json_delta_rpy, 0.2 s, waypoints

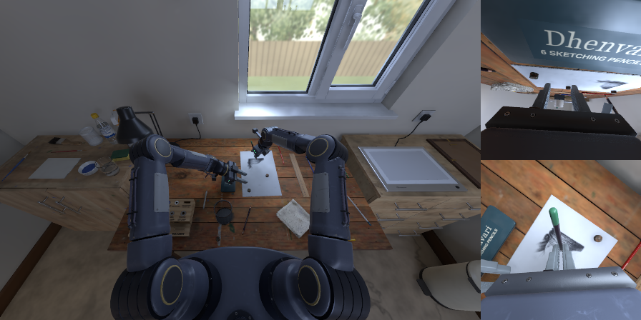R 685 -98 66, 23 20 -95, 66 -75 1, 7. L 542 -24 40, 3 -79 -62, 100 4 0, 40. Base. Head 0 50. Camera 52 1 781, 64 0 -77, 0 -100 0

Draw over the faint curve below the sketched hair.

{"right": {"position": {"x": -35.0, "y": 5.0, "z": -10.0}, "rotation": {"roll": 14.5, "pitch": -15.6, "yaw": -12.0}, "grip": 0.00}, "left": {"position": {"x": 2.0, "y": 2.0, "z": -20.0}}, "base": {"forward": -0.4, "left": -0.2, "turn_left": 0.0}}
